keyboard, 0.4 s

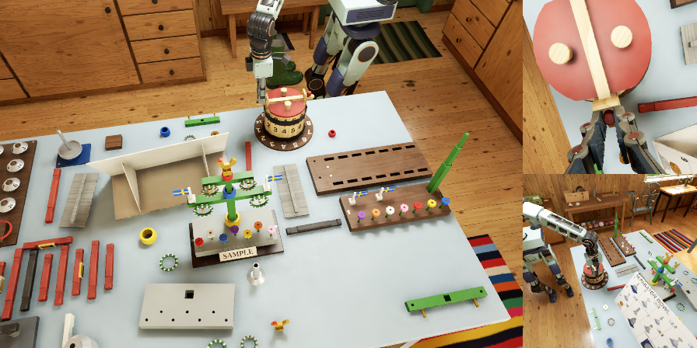R 1 946 1022, 0 100 -1, 18 -1 -98, 13. Base. Camera 1108, 0 81 58, 100 0 0

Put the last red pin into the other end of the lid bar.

> r1 z12
